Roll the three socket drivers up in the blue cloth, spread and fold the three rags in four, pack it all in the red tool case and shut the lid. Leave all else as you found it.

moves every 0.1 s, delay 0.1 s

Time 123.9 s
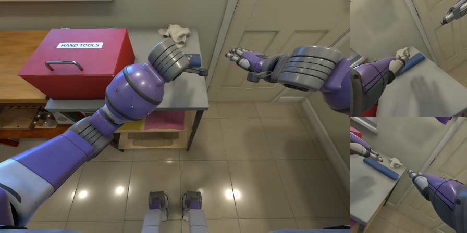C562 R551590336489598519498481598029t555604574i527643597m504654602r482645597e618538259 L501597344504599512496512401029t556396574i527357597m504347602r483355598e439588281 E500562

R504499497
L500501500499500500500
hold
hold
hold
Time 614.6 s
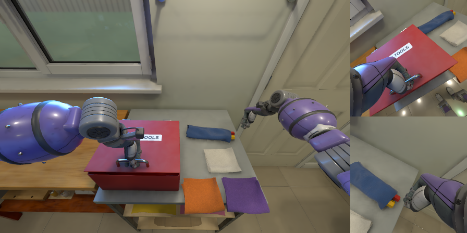C542 R587626374480596480496520598000t514539624i521548625m504549625r487551621e591568287 L464605308504591459497459409000t515456623i522449624m505452624r487453622e390554280 E500542

hold
L500489505i500512495
L500478508501500500500
Rt500503499 L500473511502500500500
L500474512
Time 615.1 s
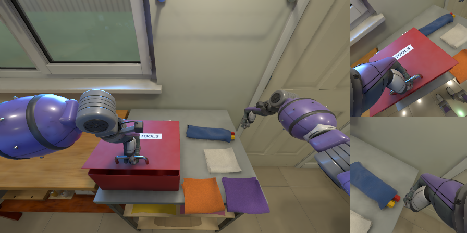C542 R587626374480596480496520598000t514539624i521548625m504549625r487551621e591568287 L464599310504592460497460408000t515457623i521449625m505452624r487453622e390553281 E500542

L500474513502500500500
L500475514503500499500
L500474516504500499500
Rt501504499 L500475517504499500500e502486506
L500477518504499500500e503487507
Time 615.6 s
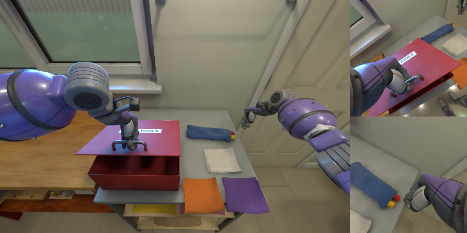C542 R587626374480596480496520598000t514539624i521548625m504549625r487551621e591568287 L464587316505593465496465406000t515457623i521449625m505452624r487453622e391548284 E500542

L500478519504500500500t504479490
L500479519503500500500t503479490
L500478520503500500500
L500480520502500500500
L500481520502500500500
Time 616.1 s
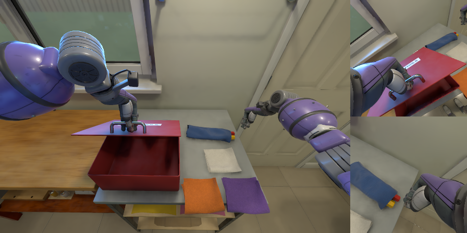C542 R587626374480596480496520598000t514539624i521548625m504549625r487551621e591568287 L464576324504595470497470405000t515456623i521449625m505452624r487453622e393542287 E500542

L500481521t503480491
L500482522502500500500
L500483523502500500500
L500484523502500500500t503483493i499510496m500504498
L500486523t501492497i499505498m500501499
